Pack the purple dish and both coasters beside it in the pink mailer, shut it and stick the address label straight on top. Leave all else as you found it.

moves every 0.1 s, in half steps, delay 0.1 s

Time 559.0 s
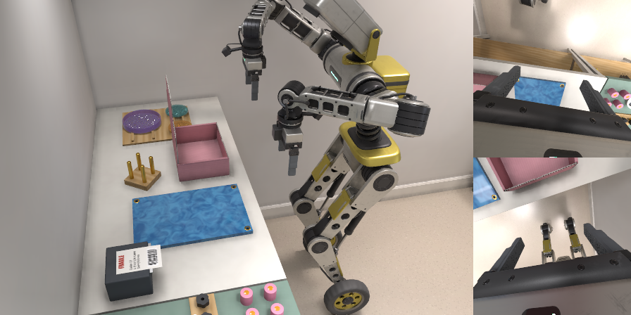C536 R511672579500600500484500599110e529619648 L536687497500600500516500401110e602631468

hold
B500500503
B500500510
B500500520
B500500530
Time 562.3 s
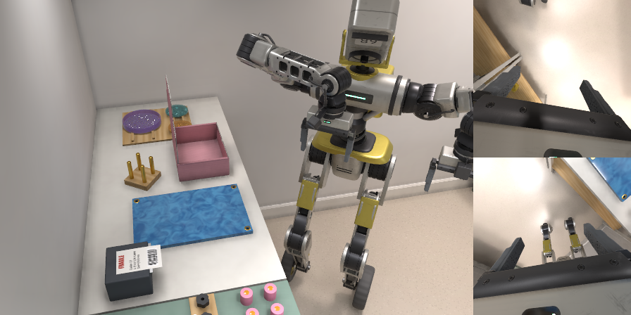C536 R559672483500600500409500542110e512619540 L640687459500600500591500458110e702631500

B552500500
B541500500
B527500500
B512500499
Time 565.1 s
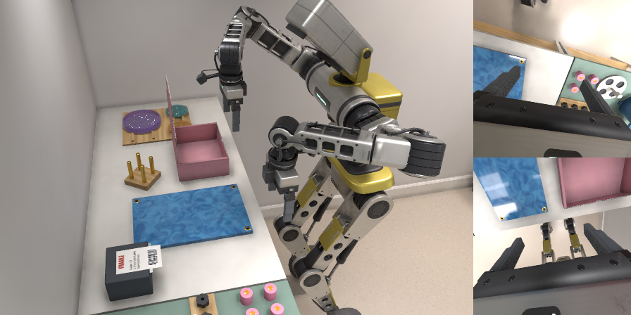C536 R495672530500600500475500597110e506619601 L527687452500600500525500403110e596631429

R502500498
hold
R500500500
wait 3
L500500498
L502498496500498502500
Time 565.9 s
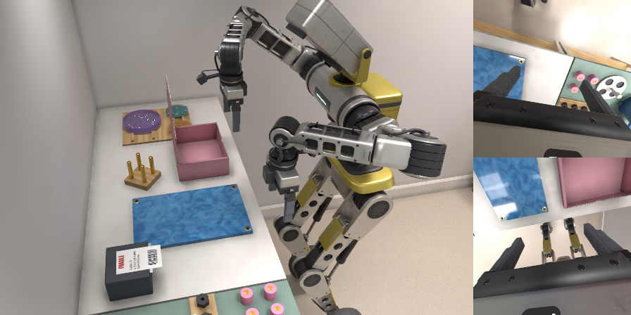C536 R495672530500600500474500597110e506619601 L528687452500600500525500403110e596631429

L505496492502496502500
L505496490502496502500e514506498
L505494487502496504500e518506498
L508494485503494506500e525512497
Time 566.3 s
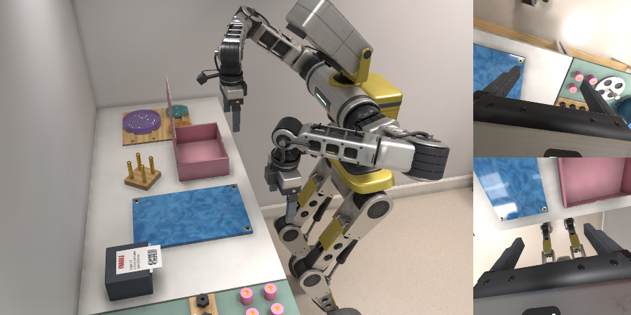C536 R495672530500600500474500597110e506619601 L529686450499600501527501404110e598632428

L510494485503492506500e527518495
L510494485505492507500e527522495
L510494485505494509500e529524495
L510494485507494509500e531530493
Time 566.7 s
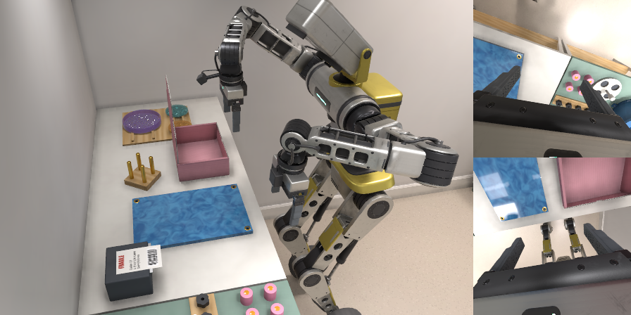C536 R495672530500600500474500597110e506619601 L530685447494600503532505405110e604636427

L509496487509494509500e527536493
L507498491509494509500e525540493
L505500494511496511500e521544494
L500500500511498511500
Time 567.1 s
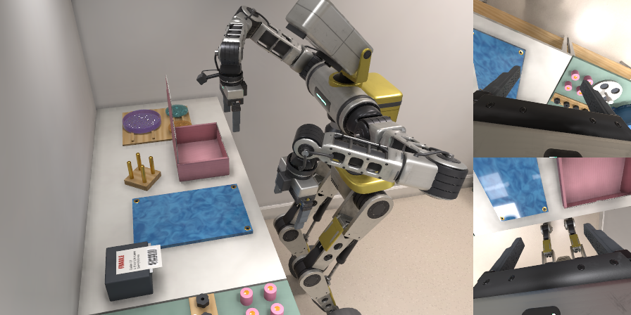C536 R495672530500600500474500597110e506619601 L532684444486599509536514408110e610643426

L495502506511500511500e507550493
L491502511511504511500e501552492
L486500519513506513500e491550491
L481498524511508513500e481548494
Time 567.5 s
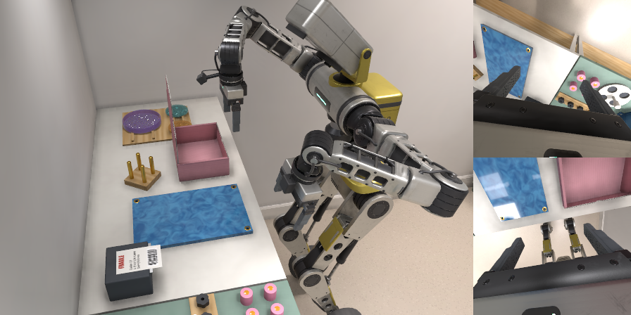C536 R495672530500600500474500597110e506619601 L531684445478596518534525409110e611654424

L477496530511512511500e473548493
Re500494500 L472492535509514511500e462544494
L467488541507516513500e454538495
L467484545503520512500e448534496
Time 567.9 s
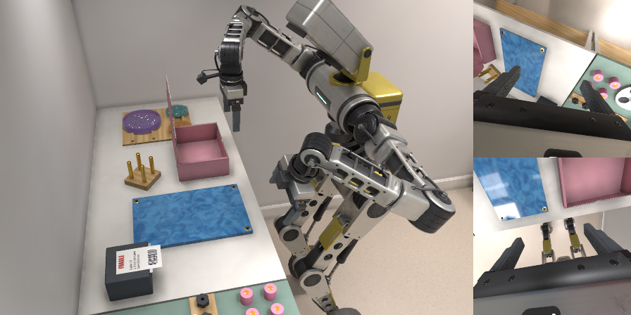C536 R495672530500600500475500597110e506618601 L527683451471592527524534409110e606664423

L467480549503522512500e446524498
L466476551501522512500e444516500
L468474553497522512500e435506503
L470470555493522511500e437498503
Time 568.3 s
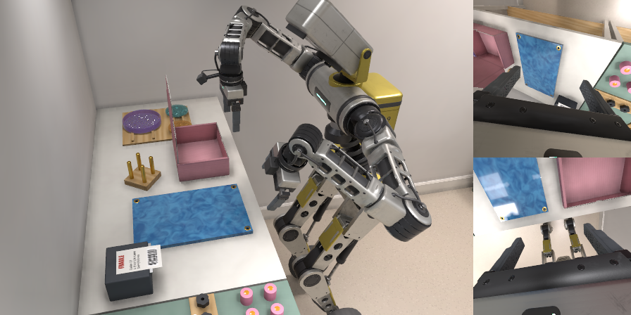C536 R495672530500600500474500597110e506619601 L520679462468589533506537407110e594670423

L474468554491522511500e439488506
L478468552489522509500e441480508
L481468550487522509500e443472510
L483468548485520510500e449468511
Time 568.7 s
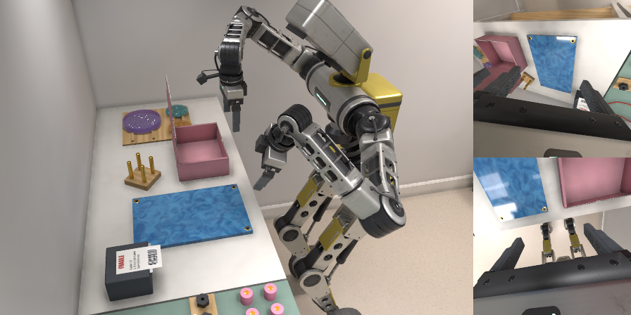C536 R495672530500600500474500597110e506619601 L514672473467588533488530405110e581668424

L487470545485518510500e455468511
Re500500500 L490472539485516508500e458468514
L492476535485514506500e464464514
L495478532485512506500e470466513
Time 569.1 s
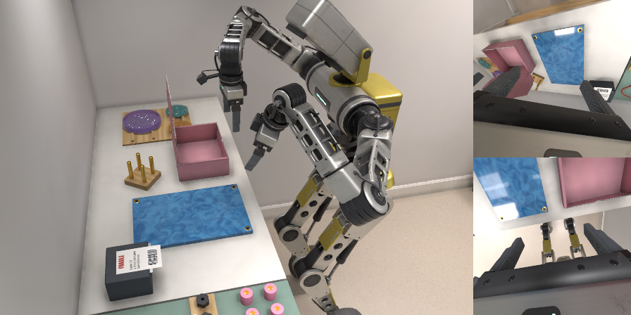C536 R495672530500600500474500597110e506619601 L511666482465590527474518405110e570661427

L495480528485510506500e475470511
L495482524487510507500e479472512
L498486520489508505500e485472510
L499488514492506503500e487476511
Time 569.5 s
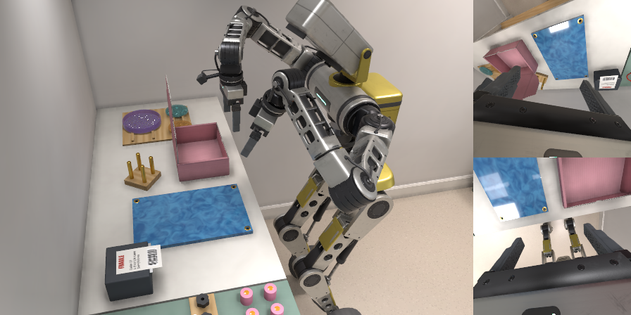C536 R495672530500600500474500597110e506619601 L510662489462590520465506406110e564654430

L499490510492504503500e491482507
L499494506
L500496504
L500498502500500500500
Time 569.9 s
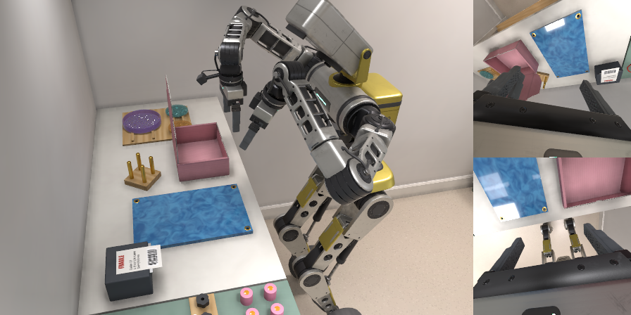C536 R495672530500600500475500597110e506619601 L510660491461591516462500407110e562650431

L500500500
hold
hold
R487506525500502502460 L467494511498510516460
R472510555500506504460 L429486521494520534460
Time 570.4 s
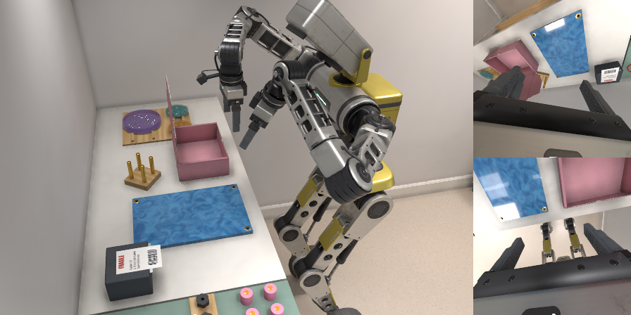C536 R495672530500600500474500597110e506619601 L510659491461591516462500407110e562650431

R457516586499510506460 L406478528491526545460
R449520605501512508463e502514595 L401472528487528551462
R445522615501512508500e509516600 L395462527482532558500
R443522617501512508500e516520598 L392454529475534564500
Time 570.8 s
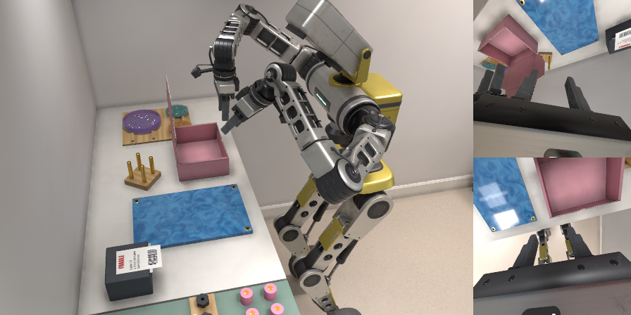C536 R487675546496600500481499598041e505621617 L492655496439577519449481416037e557652434

R441522616501512508500e520526593 L394446529469534567500
R441522616501512510500e523530587 L398440531462536570500
R443522617501512510500e527534581 L406436534456538576500
R443522617501512510500e528536573 L416436537450536577500
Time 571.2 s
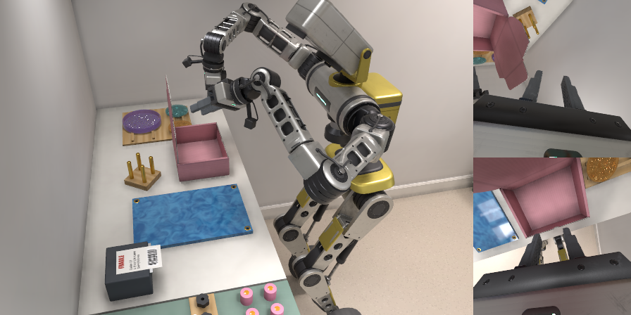C536 R475680571489599501489498599040e509627637 L470644502415547525449440438036e551655437

R443522617501512508500e529536565 L427442540441536578500
R441522616501512508500e530536560 L441448546437534578500
R441522616501512510500e531536552 L454464549433534577500
R441522616501514510500 L466478553430534575500
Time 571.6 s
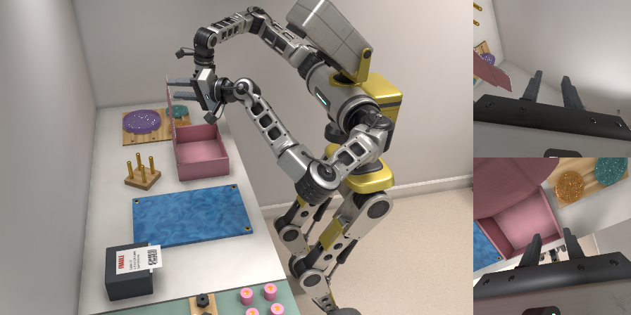C536 R463684596483599502498498600040e516635652 L454632511408509538483403482036e547658440

R441522614501514510500 L476498552428534573500
R440524614501512510500 L485514549428534569500
R432530607503514510500 L492538541429536563500
R421538596503516512500e494512499 L498554534430536557500
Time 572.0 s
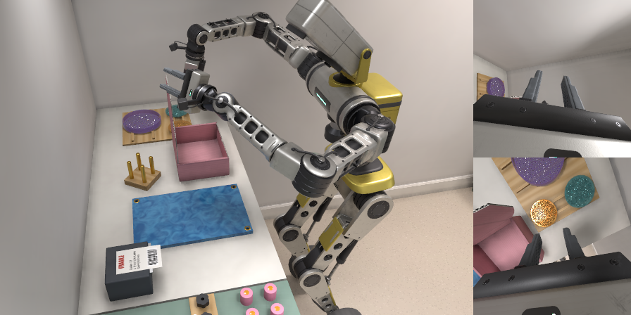C536 R450689620476597504508498600040e521643660 L448631522421489561535412530036e545653443

R410550575501516512500 L504574521430536551500
R400558554500516514500 L507588511433538543500
R395566525500518514500 L508598497436538533500
R399566503500516514500 L510600483439538528500
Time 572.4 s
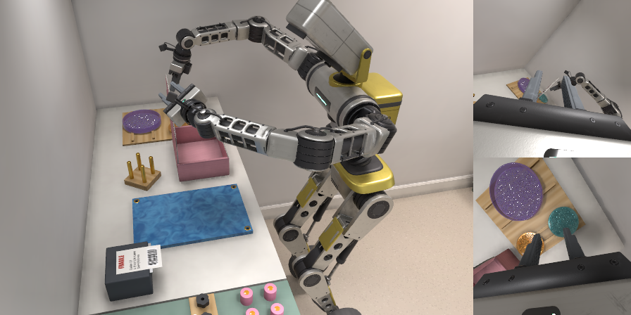C536 R432700638469595508520498598040e517646657 L449646527444500583574455551036e543640448

R419554489501512512500 L513598469445536522500
R443538486501508508500 L517594458450534515500
R469518489 L519584450455532509500
R489506493 L518574446459528506500
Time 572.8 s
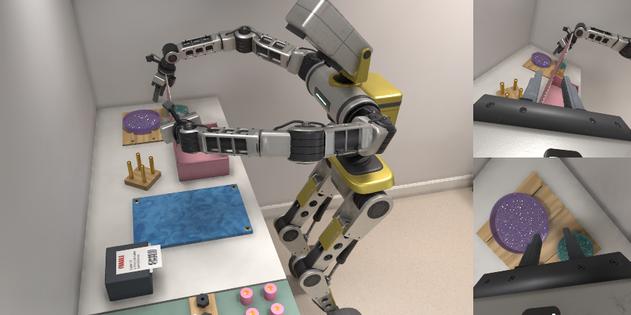C536 R415711638464592512529499596040e505651645 L451667521464528589591489540036e539640453

L518562446464524502500
L515548449470520499500
L509528469482512498500
hold
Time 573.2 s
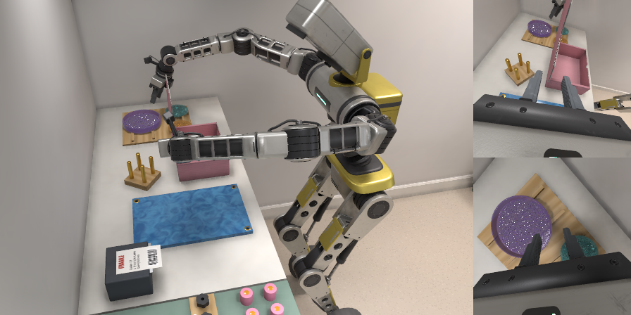C536 R414712637463592512529499596040e504652643 L455680510479551584597500524036e537641455

hold
L500498500
R498504500
R490522501
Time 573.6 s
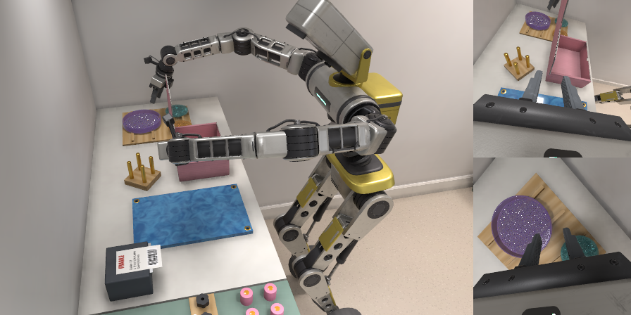C536 R414712637463592512529500596040e504652644 L455682508481553582598500522036e537641456

R481544504
R475558507
R475558509500502502500
R481546506
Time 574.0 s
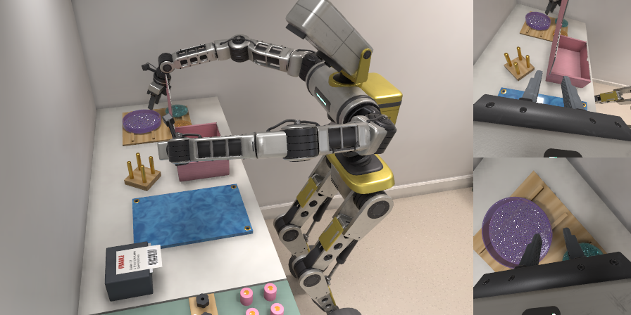C536 R409721638463592512529500596040e501657639 L455682508481553582597500522036e537641456

R487532505500500500500
R492516501
R498506500
hold
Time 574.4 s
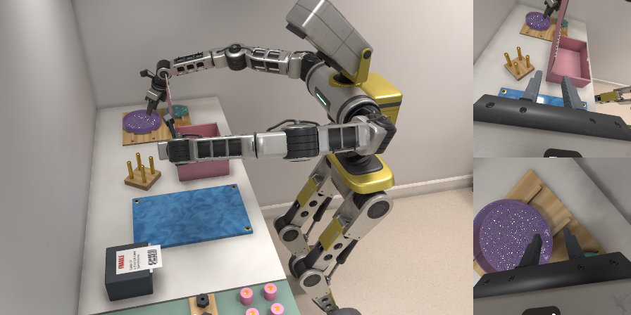C536 R407727639463592512530500595040e498663633 L455682508481553582597500522036e537641456

hold
R500500500500500500460
hold
hold
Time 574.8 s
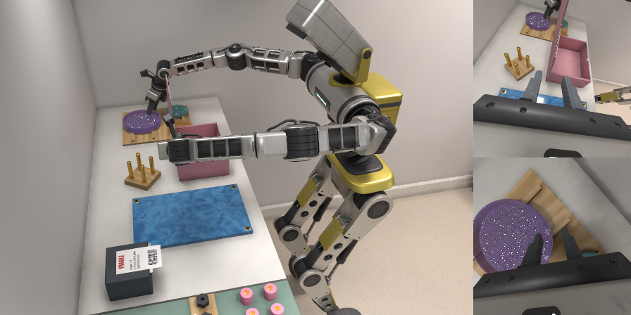C536 R407727639463592512530500595020e498663634 L455682508481553582597500522036e537641456

hold
R500496500
R502474502e503476508 Le500500500
R509446507
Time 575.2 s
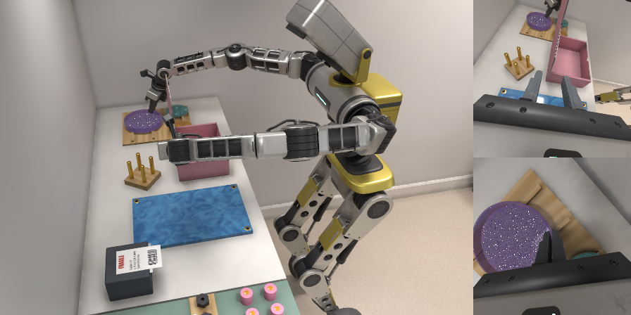C536 R407727639463592512530500596004e498663634 L455682508481553582597500522036e537641456

R533422516
R560418524
R586424527
R606438525498498500500
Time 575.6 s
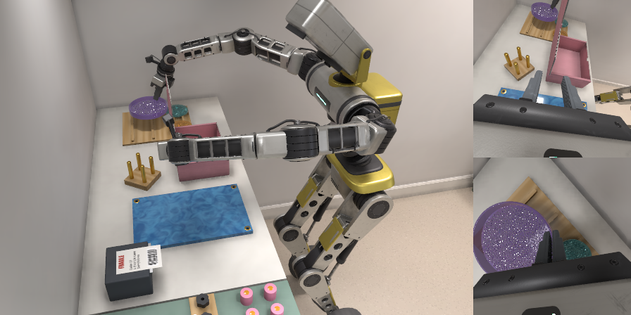C536 R416711643463592512530499595004e505652645 L455682508481553583598500522036e537641456

R620462511498494500500
R627484497498492500500
R628494484500492498500
R624498471500492498500
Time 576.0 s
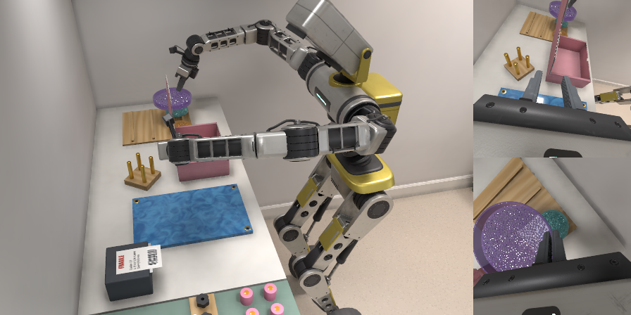C536 R441704645462592510525500597004e526651666 L455682508481553583598500522036e537641456

R603500439500492500500
R576502408498490500500
R547504384498490498500
R526504372498492498500
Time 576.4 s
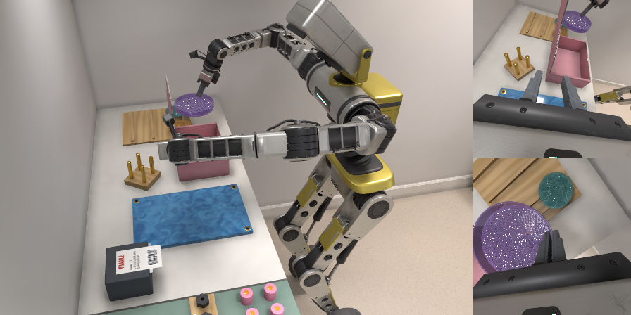C536 R461704630461592508519500598004e538657673 L455682508481553582598500522036e537641456

R516506367500494498500e423454452
R514506369500492500500e422452441
R514510373e423456431
R515514381498496500500e427466426
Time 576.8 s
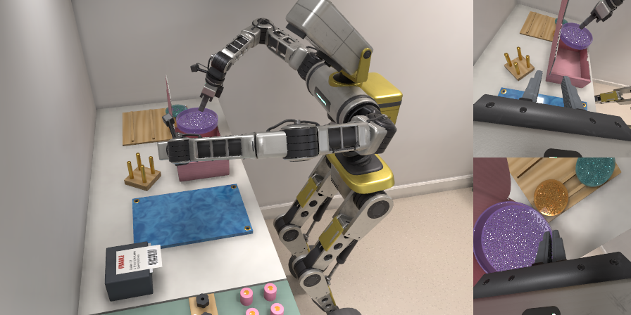C536 R464706603461592507514499599004e523649663 L455682508481553582597500522036e537641456

R512514405e444476438
R509510435
R505506468
hold
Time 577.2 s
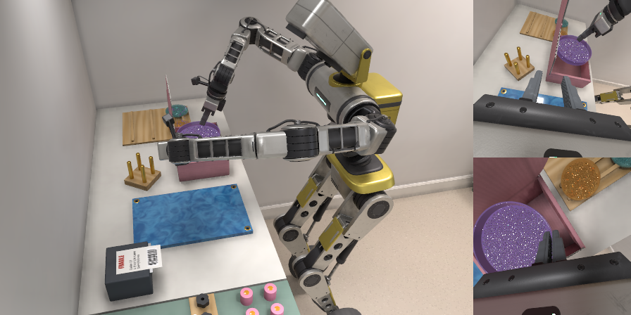C536 R467709585461592506513499599004e510643649 L455682508481553582597500522036e537641456

R500500500
hold
R498502500498500500500
R496520500
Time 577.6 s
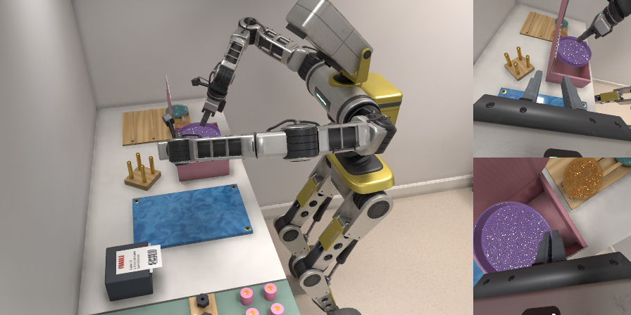C536 R467709584461592506513499599004e510643648 L455682508481553582597500522036e537641456

R494542499
R496564498
R498572498
R498564500e487520487
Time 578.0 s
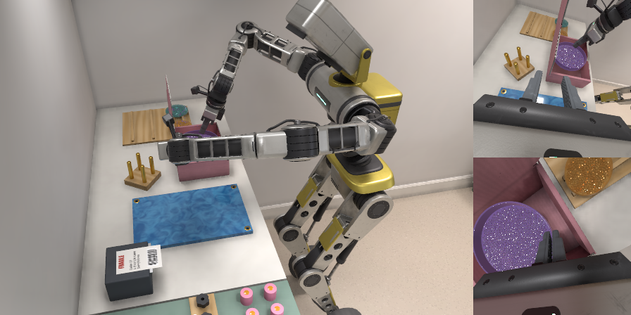C536 R466719584462592506513500599004e508647647 L455682508481553582597500522036e537641456

R496550500
R494536497
R496526498
R496512500
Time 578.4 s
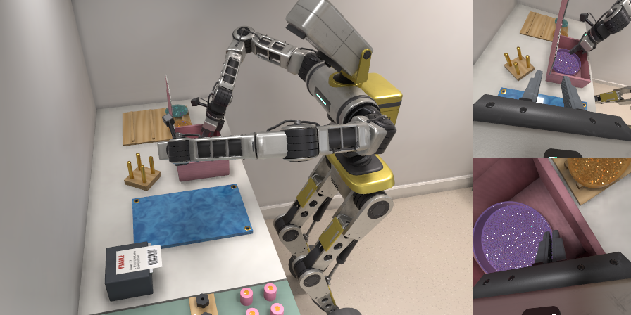C536 R465730584462592505513500599004e505651645 L455682508481553582597500522036e537641456

hold
hold
R500500500500500500518
hold
hold
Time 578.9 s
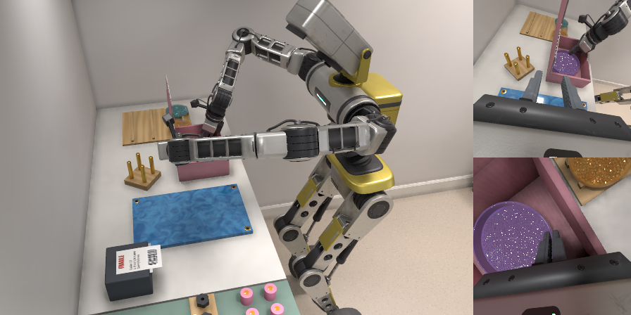C536 R465730584461592505513500599012e505652644 L455682508481553582597500522036e537641456

hold
R502496500
R502472500
R500442500
